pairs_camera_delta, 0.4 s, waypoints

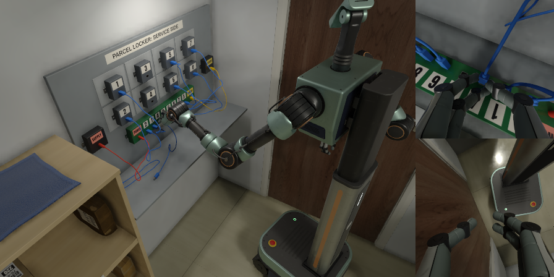R 662 61 1584, 25 84 48, -81 45 -38, 27, tips 0 -23 145, 12 22 147, -12 21 146. L -236 -83 1498, -46 17 87, -45 80 -39, 0, tips 0 9 144, 12 -16 147, -12 5 143. Base. Camera 1849, -5 -78 -62

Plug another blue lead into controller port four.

R: position x=+0 y=+0 z=+0 grip=-1 thumb thumb_x=+0 thumb_y=+0 thumb_z=+0 index index_x=+0 index_y=+0 index_z=+0 middle middle_x=+0 middle_y=+0 middle_z=+0 | L: position x=-6 y=-3 z=+3 rotation rx=+0.1 ry=-0.1 rz=+0.0 thumb thumb_x=+0 thumb_y=-20 thumb_z=-11 index index_x=+0 index_y=+22 index_z=-9 middle middle_x=+0 middle_y=+11 middle_z=-6 | base forward=+0 left=+0 turn_left=+0.0
